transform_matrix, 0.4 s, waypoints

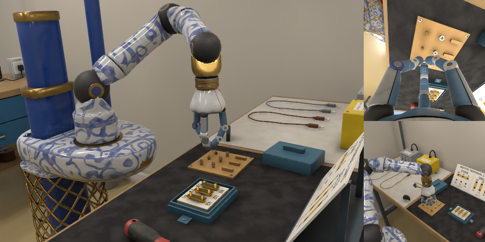R 464 26 61, 0 0 -100, 97 -24 0, 7, tips 0 -11 146, 10 5 146, -10 5 146. Base. Camera 900 -715 402, -55 78 -31, 83 56 -5
matrix: 0.236 0.972 0.004 0.464 0.972 -0.236 0.003 0.026 0.004 0.003 -1.000 0.061; gripper: 0.007; thumb: 0.000 -0.011 0.146; index: 0.010 0.005 0.146; middle: -0.010 0.005 0.146
base: 0.000 0.000 0.000

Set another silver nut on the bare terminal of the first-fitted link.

matrix: -0.559 0.829 0.003 0.507 0.829 0.559 -0.004 -0.038 -0.005 0.000 -1.000 0.066; gripper: 0.000; thumb: 0.000 -0.008 0.145; index: 0.006 0.003 0.144; middle: -0.006 0.003 0.144
